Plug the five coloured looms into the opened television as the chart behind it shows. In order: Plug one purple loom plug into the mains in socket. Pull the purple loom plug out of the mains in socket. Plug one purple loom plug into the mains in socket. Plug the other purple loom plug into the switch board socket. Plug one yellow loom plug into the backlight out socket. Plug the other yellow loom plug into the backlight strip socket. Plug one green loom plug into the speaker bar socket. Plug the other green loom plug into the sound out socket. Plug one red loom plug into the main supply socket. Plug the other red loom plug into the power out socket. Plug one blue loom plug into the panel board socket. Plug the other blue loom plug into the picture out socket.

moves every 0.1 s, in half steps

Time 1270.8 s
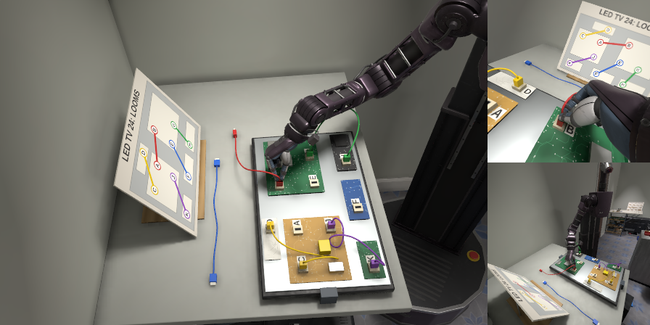C551 R509736428504591459400503496000t514533605i516545606m505538553r492536547l482535543e585705486

Rt500521491i501478490
Rt501522491i503477490
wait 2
Rt501517494i503484494
Rt501515495i502486495
Rt501506497i501495498m500499504r500499501l501498502
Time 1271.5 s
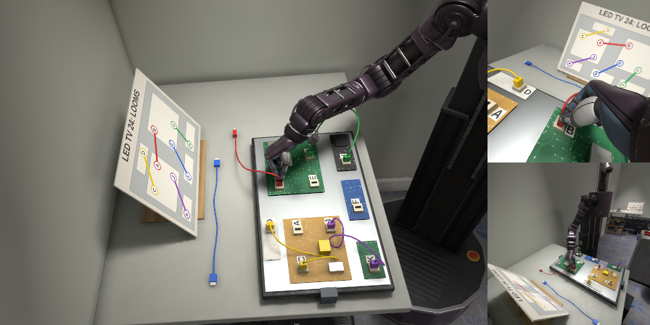C551 R508736428504591459400503496000t513532606i514544606m505538553r492536547l482535543e585705486

Rt500496499i499506500m500498507r500499504l500498503
Rt500493499i499510500m500499506r500498505l500498504
Rt500493499i499513499m500500505l500499504
Rm500501504
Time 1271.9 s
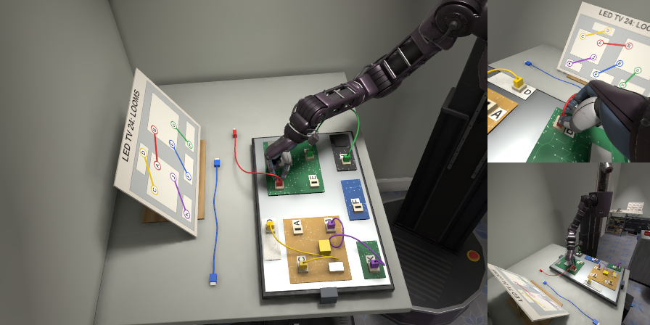C551 R508736428504591459400503496004t513526605i513550606m505536559r492535552l482533547e585705486

Rt500498500i500504499m500500502r500500502
Rm500500502l500500501
Rr500500502l500500502
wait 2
Rr500500501
hold
Rr500499501
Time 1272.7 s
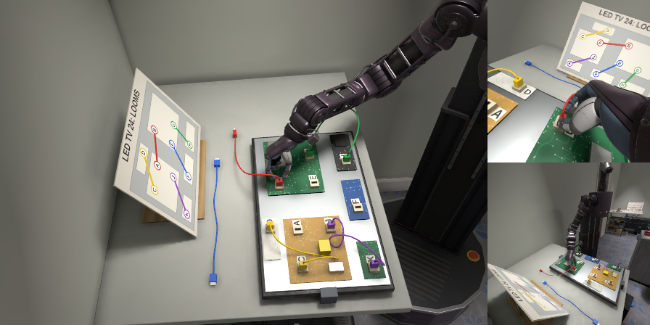C551 R508736428504591459400503496009t513524605i513554605m506536563r492534556l482533550e585705486

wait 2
R502496501
R501492504
R501482511
R501472517
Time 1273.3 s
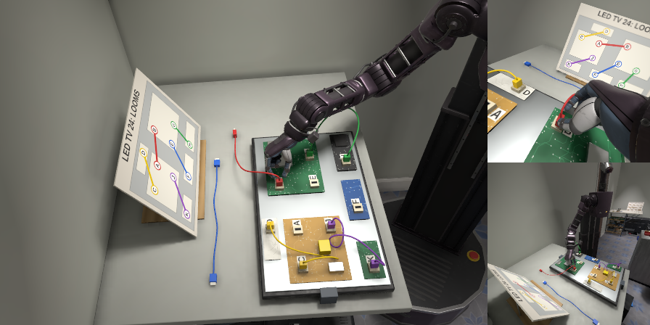C551 R508734429504591459400503496009t513524605i513554605m506536563r492533556l482533550e584705487

R500460529
R496448541
R496440555
R495438565e485460562
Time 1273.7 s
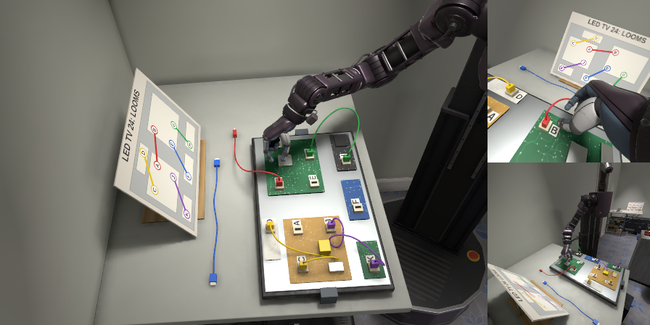C551 R507724438504591459400503496009t513524605i513554605m506536563r492533556l482533550e583701494

R492442569506498500500e476438580
R489446564515496500500e466422584
R486458552525492501500e455412572
R482468540534492500500e443406556
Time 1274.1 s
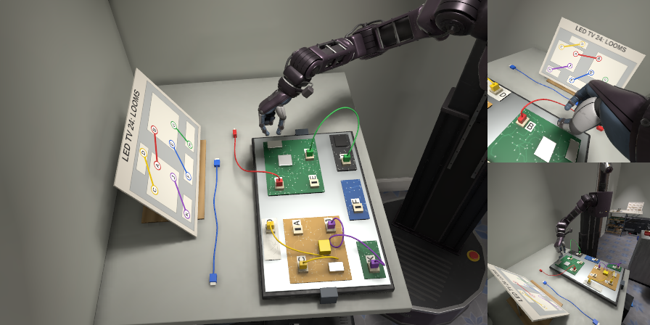C551 R505713451505595468400503494009t513524605i513554605m506536563r492533556l482533550e577686510

R477480528540492498500e433400536
R470490522545494497500e429410512
R466500521547496495500e430426491
R461508524546498493500e434438478
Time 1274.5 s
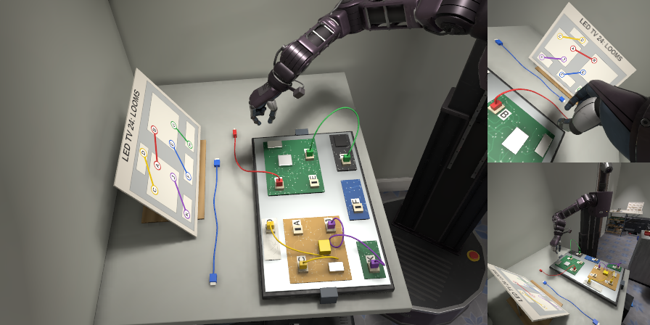C551 R499711458508600498401507491009t513524605i513554605m506536563r492533556l482533550e563668513

R458512529547498491500
R456516535547496491500
R457522539546494493500
R455528545545492495500
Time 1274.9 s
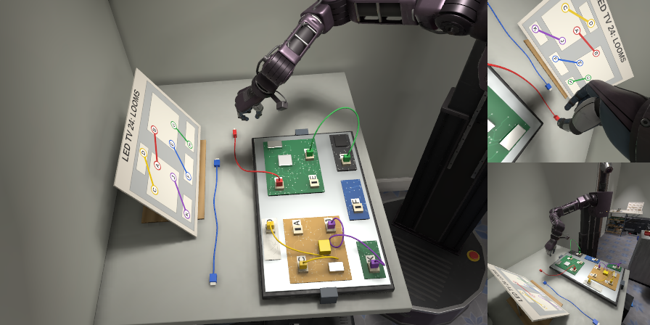C551 R490715466513594531402516492009t513524605i513554605m506536563r492533556l482533550e550656506

R457530554545492497500
R460532557543494496500
R464540552543496496500
R466546542543496496500
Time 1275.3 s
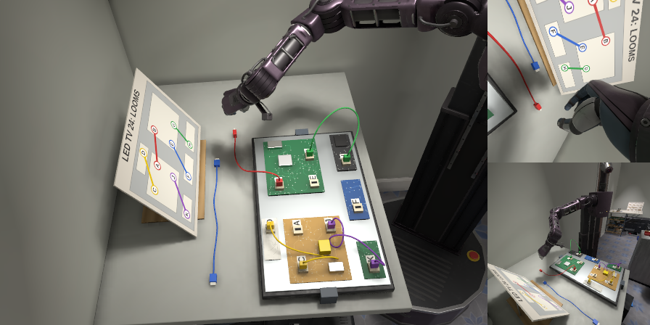C551 R481721479514580559402521494009t513524605i513554605m506536563r492533556l482533550e545658497

R474552532539498497500
R481554521530498499500
R491548510517500499500
R499536502
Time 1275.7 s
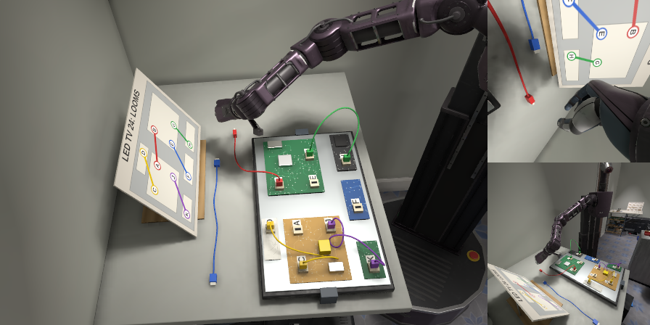C551 R476731485515566574403524499009t513524605i513554605m506536563r492533556l482533550e545670486

R504520499502498501500
hold
hold
R502498499500500500500
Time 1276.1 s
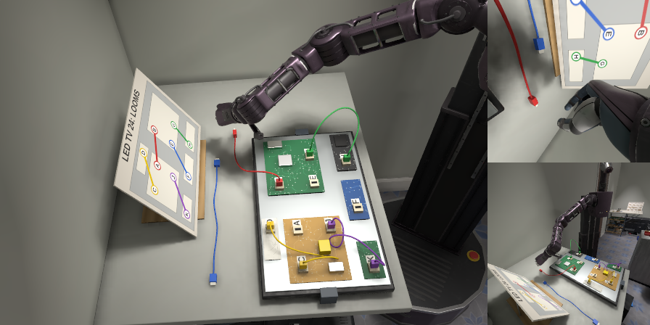C551 R476733485514565575403524498009t513524605i513554605m506536563r492533556l482533550e546672485

hold
R502502499
R502516499e499514498
R502532499e497532497
R502546499e499546496
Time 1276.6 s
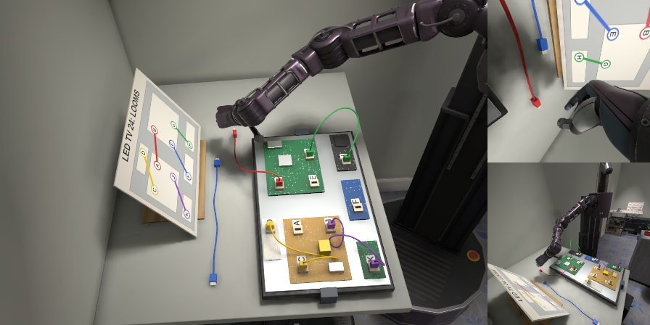C551 R476737485515565575403524498009t513524605i513554605m506536563r492533556l482533550e546675484

R502550499e500548494
R502546499e499546496
R502536499e499542502
R502516499e498526506
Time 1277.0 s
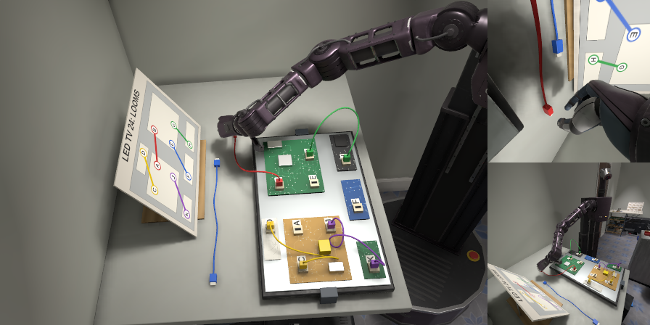C551 R476747484515565575403524498009t513524605i513554605m506536563r492533556l482533550e546684484

hold
hold
hold
hold
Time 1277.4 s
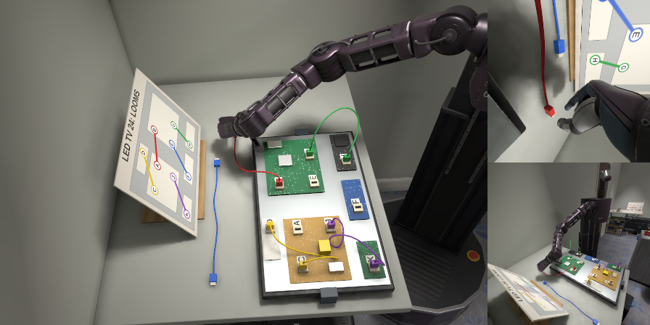C551 R476747484515565575403524498009t513524605i513554605m506536563r492533556l482533550e545685485

R502500501
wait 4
R502506494500502500500
R502516492
R501528490500504500500
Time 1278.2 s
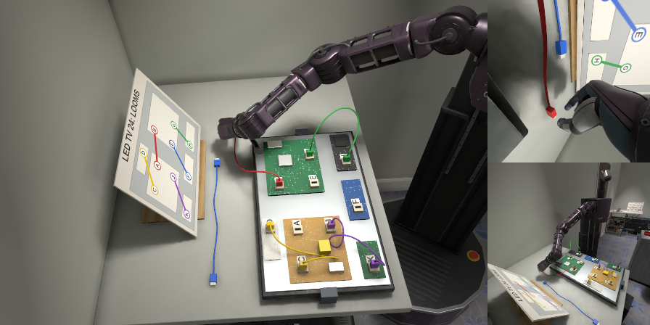C551 R476749484515565574403524499009t513524605i513554605m506536563r492533556l482533550e546687483

R502534492498504499500
R503534497
R505528506500502500500
R504516507
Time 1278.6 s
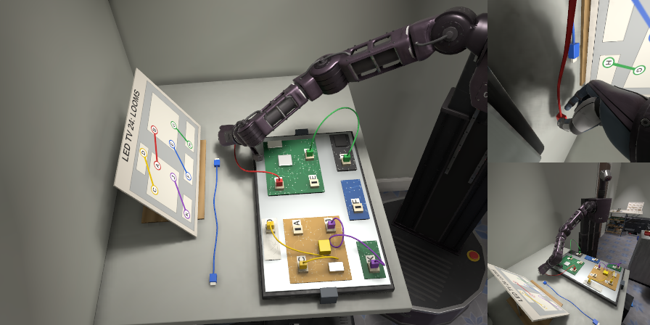C551 R476755484518565574403525501009t513524605i513554605m506536563r492533556l482533550e546690477

R505508506
hold
hold
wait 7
Rt500505500i500497501
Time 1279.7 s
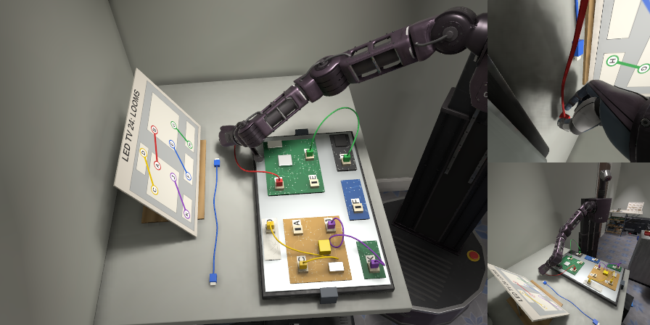C551 R476757484518565574403525501009t513524605i513554605m506536563r492533556l482533550e546691477

hold
Rt500505500i500496500
Rt500505500i500493500
Rt500505500
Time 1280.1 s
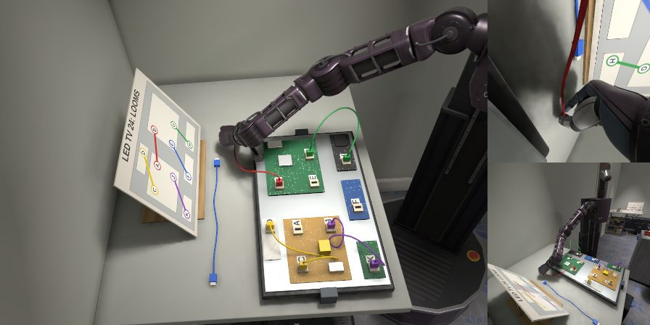C551 R476757484518565574403525501001t513530605i513550606m506537563r492533556l482533550e546691477

Rt500505500i501494500
Rt500505500i501493499
Rt500505500i501493499
R504500501t500507499i501493498
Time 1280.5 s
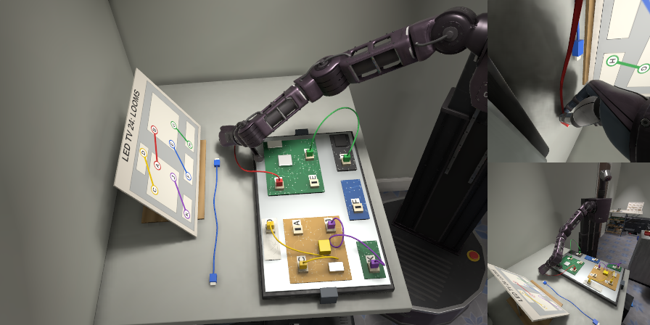C551 R476757484518565574403525501000t513533605i514546606m505537563r492533556l482533550e546691477

Rt500508499i501493498
Rt501509497i502489497m500500499r500500499
R502498499t501516494i503482493m500500497r500500498l500500498
Rt502523491i505475489r500500497l501500498
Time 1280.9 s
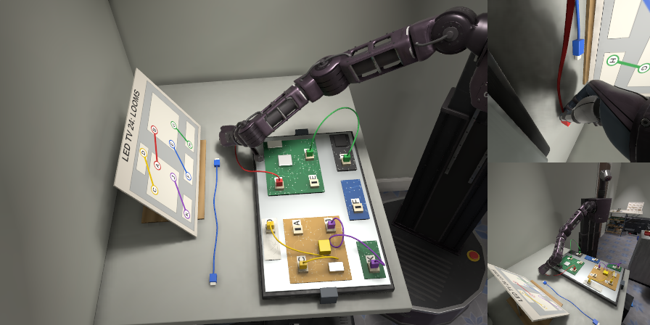C551 R476757485518565574403525501000t513535606i514547607m506537562r492533555l482533550e546691477

Ri504475489m500500497
Rm500500497r500500498l501501498
Rt501515494i503481492r500500498
Rt501510497i503485495m500500497r500500498l500500498
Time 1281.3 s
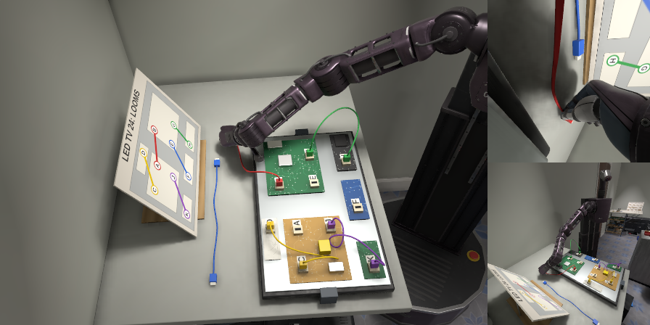C551 R476757484518565574403525501000t512537605i513546606m506537558r492533552l483534547e546691477

Rr500500498l500500498
Rm500500497r500500498
Rt499513496i500484494r500500498l500500498
Rt499515494i500482493m500500498r500501498
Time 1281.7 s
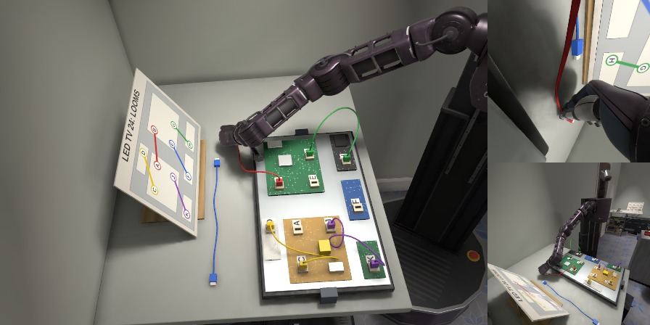C551 R476756485518565574403524501000t514536606i516545606m505537555r492533550l482534545e546691477

Rt500517494i501481492m500501498l500501498
Rt501511496i502486495
Rr499501499
Rl500501500
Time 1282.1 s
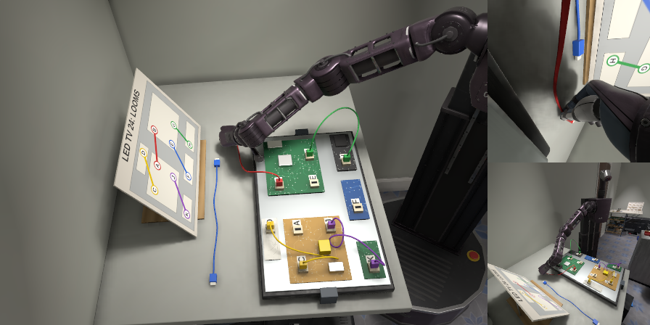C551 R476757484518565574403524501000t513536605i515545606m505538553r492534548l482534543e546691477

hold
Rr500501500
Rt500514495i501485494
Rt500516495i501483493r500501499
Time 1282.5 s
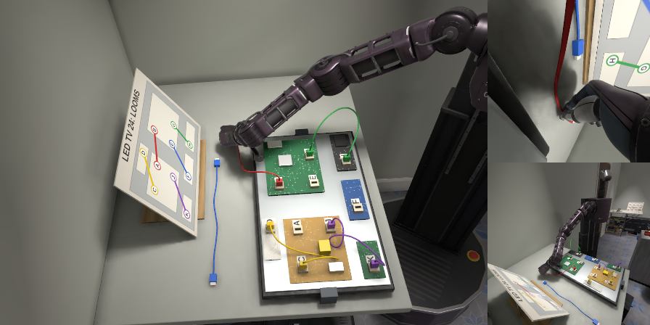C551 R476757485518565574403524501000t514536605i516545606m505538553r492536548l482535543e546691477

Rt500517494i501481492
Rt500519493i501479491
Rt501520491i502477489
Rt501515495i502482493l500500499
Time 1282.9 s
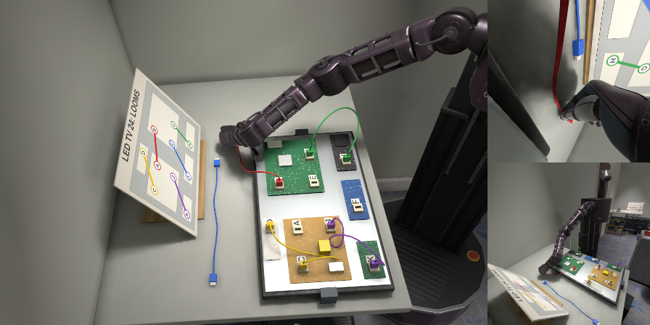C551 R476757484518565574403525501000t513537605i514545606m505538553r491536547l482535543e546691477

Rt501511496i502486495
R502496499i502486495
R502492499t501511496l500500501
R503484497t500512496i501485495
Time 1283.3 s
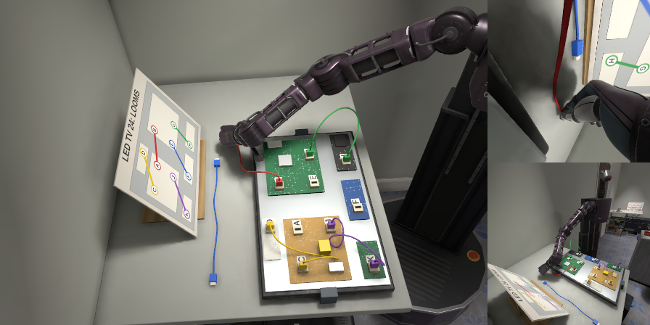C551 R476756484518565574403525501000t513536605i515545606m505538553r491536547l481535543e546691477

R501474496i501487495
R502468494t499512496
R502466494
R504472495r500500501
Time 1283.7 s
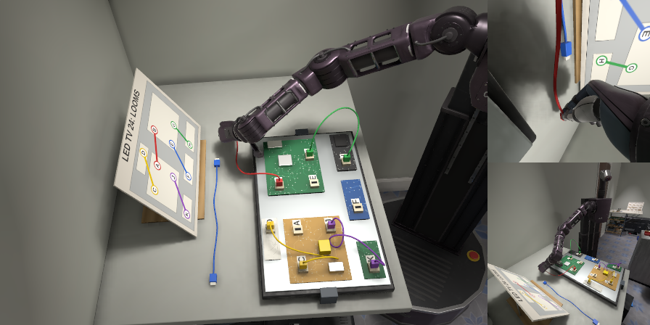C551 R476749483517565574403524501000t509538605i515543605m505538553r491536547l481535543e546687481

R503478497
R503488497
hold
hold
hold
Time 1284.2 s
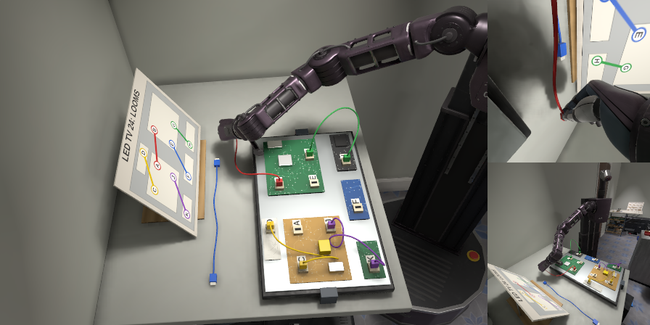C551 R476748483518565574403525501000t509538605i515543605m505538553r491536548l481535544e545687482

hold
R505492497
R509486492
R513474485498500499500
R516462476494498500500e489462524
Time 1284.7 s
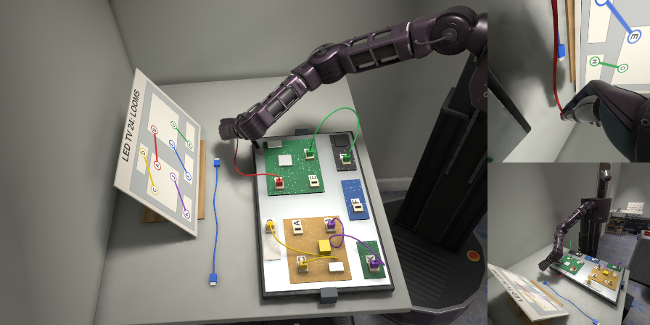C551 R478746481518566573403525501000t509538605i515543605m505538553r491536548l481535544e545686484

R522452467488496498500e476430530
R530446463483496495500t504511496i501488495e476416532
R535446460477496493500t505513495i502486494r500500499e487424536
R537446455471494491500t505515495i503485494l501500499
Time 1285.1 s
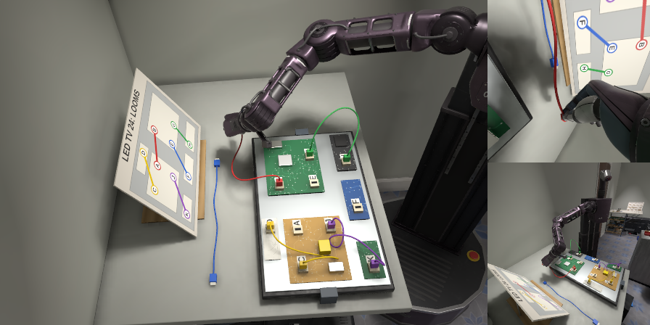C551 R483736474517573566404527495000t508537605i514542605m505538553r491536548l481535544e542671491

R536446450466494490500t505517494i503483492
R536450448462494488500t506519493i504481491
R540454445462494488500t506521492i504480490
R545456442462494487500
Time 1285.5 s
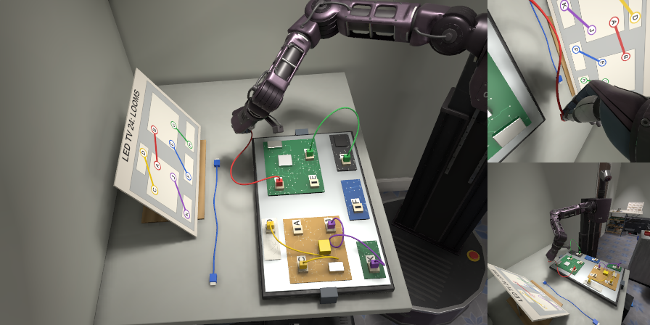C551 R490726463520586547406531483000t508538605i514542605m505538553r492536547l482535543e542657497

R549460442462494487500t506520492
R550462438460496486500
R553464435463498485500
R554466433463500485500t507516494i503485493
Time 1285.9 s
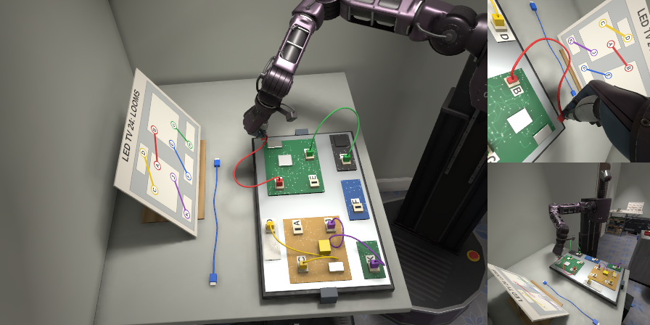C551 R501719450527593525410534472000t507541604i515538604m505539553r492536547l482535543e543647500

R552472430461502484500t507516493i503485492
R549478427463504485500t507517493i503484491
R544484423462506487500m500499500
R541490420462508487500
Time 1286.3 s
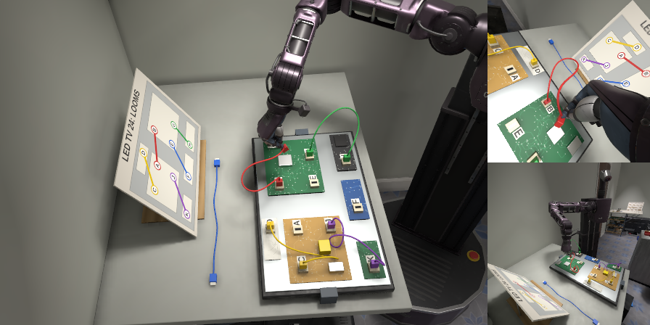C551 R511714435537593500413535465000t507542603i515536603m505539553r492536547l482535543e544644501

R536498421464510487500
R533504420464512489500i503486492
R527512418463512491500
R520520420463512491500
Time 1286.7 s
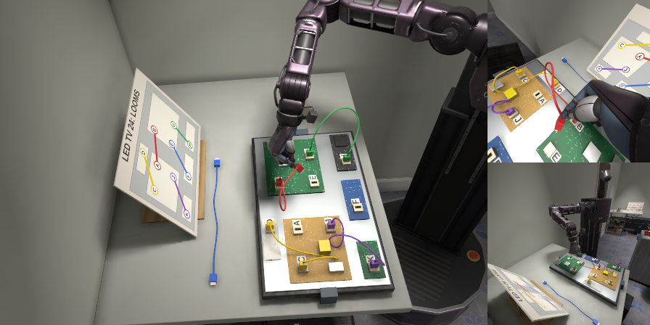C551 R518715418543586474413532463000t507542603i515535603m505539553r492536547l482535543e543651499

R513530422465512492500
R507536427466512494500
R503540434470512495500i502489494
R501542442474510496500
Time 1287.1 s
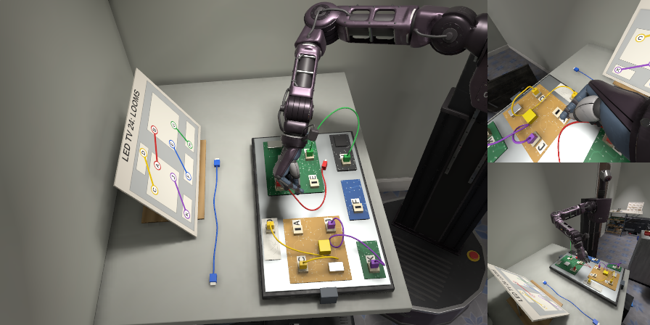C551 R519721402545575451412529463000t507543603i516533602m505539553r492536547l482535543e542665494

R498540451482508499500t506494502i498509504m500498503r500500502l500499502
R499536462488506498500t506493501i499510503m500498505r500499505l500498504
R500528473t505493501i499509503m500498507r500498506l500498505
R499522483t506499500i500504502m500499506
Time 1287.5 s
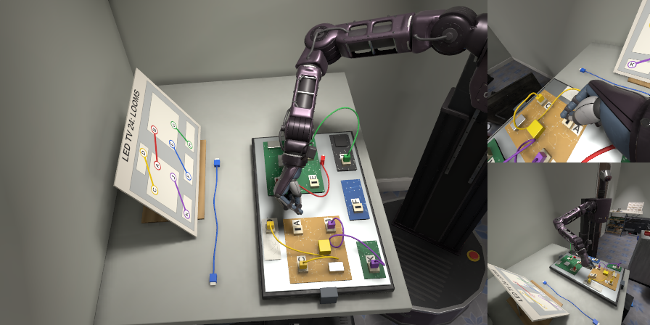C551 R519729394544569442411527464000t507541602i516535602m505537557r492535551l482533546e543676489

R499514489498500501500t505500500i500503502m500499502r500500501
R502508494m500500499l501500499
Rt505496501i500507502
Rt504495502m500500501r500500501l501500500
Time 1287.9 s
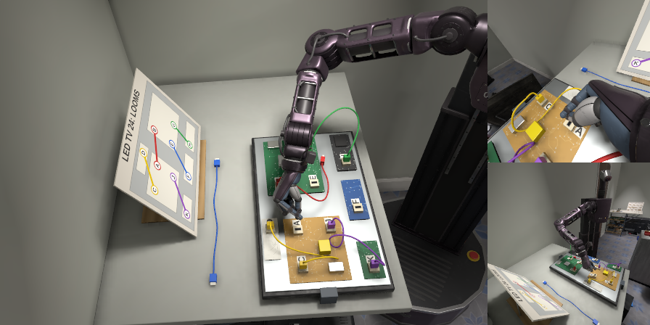C551 R518731392544568441411526463000t507541602i516536603m505537559r492534552l482533547e543678488

Rt504496501i500506502l500500502
Ri500505502m500500502r500500502
Rt504498501
Ri501505502
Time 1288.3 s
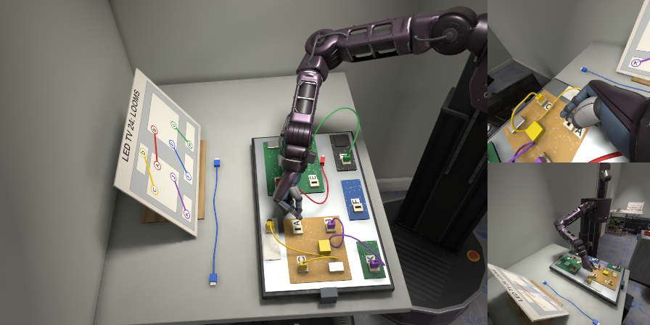C551 R518731392544568441411526463000t507540601i516536603m505537560r492534554l482533549e543678488

Ri501504502
Rt503498501r500500499
Ri501505502
Rt503500500i501503501m500500499l500500499
R502496499m500500498r500500499l500500498
R502486499r500500498e499482498
R502472499m500500498e499468498
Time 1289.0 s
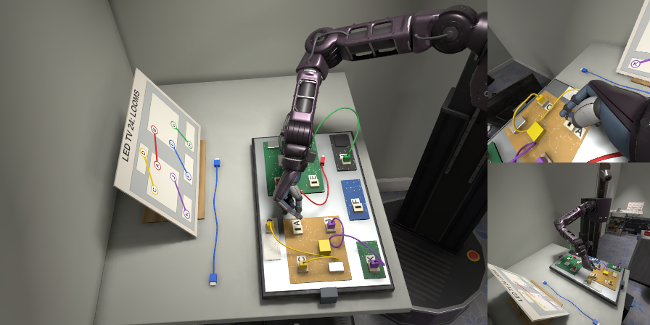C551 R518729392544568441411526463000t508541601i517537603m505537559r492534552l482533547e543677488

R502458501l501501499e498456499
R502448499t502498500r500500499e498454501
R502446499e498452501
R502452499e500456500
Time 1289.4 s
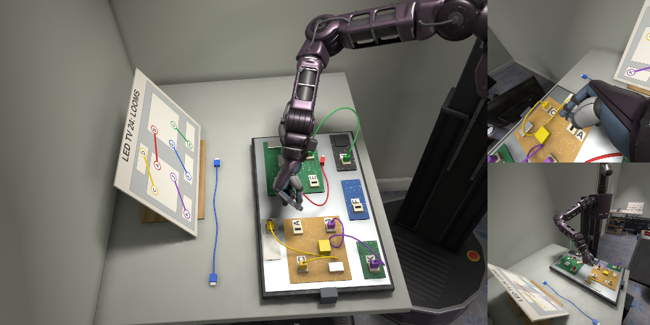C551 R518719392544568441411526464000t508541601i517537603m505537558r492534551l482534546e543667488

R502458499e500458500
R502458499e500458500
R502458499e500458500
R502458501e500458500
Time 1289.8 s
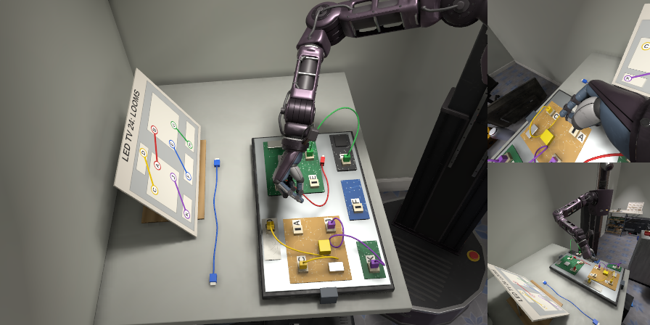C551 R518710392544568441411526463000t508541600i517537603m505537558r492534551l482534546e543659488

R502458501e500458500
R502458499e500458500
R504456499e500458500
R504460499t501499501e500460500
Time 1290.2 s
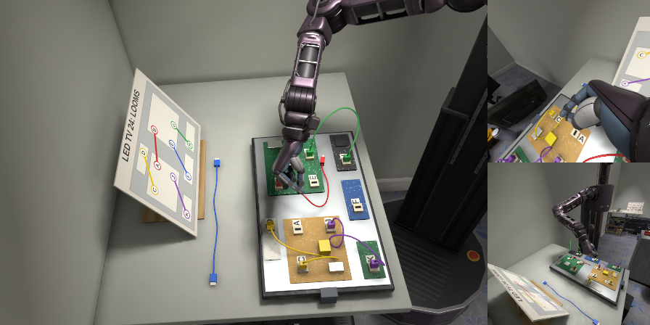C551 R518702392544568441411526463000t508541600i517537603m505537558r492534551l482534546e543650488

R502470499e501464498
R502482499e501476496
hold
hold
